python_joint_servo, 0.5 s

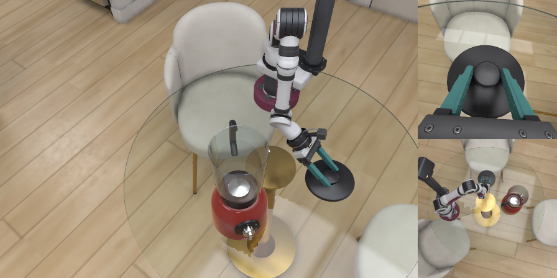R joints -32 43 130 96 53 -5, 231 332 54, -7 74 -67, 100 9 0, 51. Camera 864 451 1030, -43 -41 -80, -62 78 -7
arm.servo_j([-0.552, 0.744, 2.273, 1.684, 0.923, -0.085])
arm.gripper.move(0.051)

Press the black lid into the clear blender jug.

arm.servo_j([-0.553, 0.575, 2.302, 1.558, 0.878, 0.120])
arm.gripper.move(0.041)
